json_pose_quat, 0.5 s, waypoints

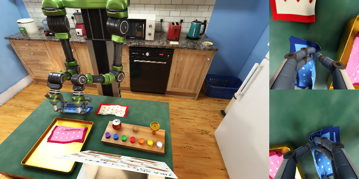R 480 -127 833, -1 0 -100, -100 6 1, 0, tips 0 -4 141, 12 6 144, -12 6 145. L 475 33 833, -2 0 -100, 100 3 -2, 0, tips 0 4 141, 12 -6 144, -12 -7 144. Base. Camera 1032 482 1534, -77 -12 -63, -15 99 0
{"right": {"position": [0.480, -0.127, 0.833], "rotation": [0.005, 0.685, -0.728, -0.006], "gripper": 0.000, "thumb": [0.000, -0.004, 0.141], "index": [0.012, 0.006, 0.144], "middle": [-0.012, 0.006, 0.145]}, "left": {"position": [0.475, 0.033, 0.833], "rotation": [0.009, -0.696, -0.718, 0.007], "gripper": 0.000, "thumb": [0.000, 0.004, 0.141], "index": [0.012, -0.006, 0.144], "middle": [-0.012, -0.007, 0.144]}, "base": [0.000, 0.000, 0.000]}

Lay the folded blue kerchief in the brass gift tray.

{"right": {"position": [0.510, -0.104, 0.935], "rotation": [0.001, 0.685, -0.728, -0.003], "thumb": [0.000, 0.013, 0.132], "index": [0.012, -0.008, 0.137], "middle": [-0.012, -0.009, 0.137]}, "left": {"position": [0.508, 0.056, 0.935], "rotation": [0.001, -0.686, -0.728, 0.000], "thumb": [0.000, -0.012, 0.132], "index": [0.012, 0.008, 0.137], "middle": [-0.012, 0.007, 0.138]}}
